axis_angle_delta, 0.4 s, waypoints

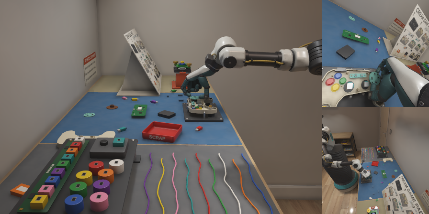R 461 -639 38, 2 2 -100, 75 -66 0, 21, tips 17 21 107, 17 71 108, 6 44 69, -10 41 61, -21 40 55. Base. Camera 763 450 372, -15 -94 -31, -99 15 0

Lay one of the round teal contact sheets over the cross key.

position: -0.1 0.0 -0.4; gripper: 1.8; thumb: 0.0 0.1 -0.1; index: 0.0 -0.3 -0.1; middle: 0.0 0.0 0.0; ring: 0.0 0.0 0.1; little: 0.0 0.0 0.0
base: 0.0 0.0 0.0
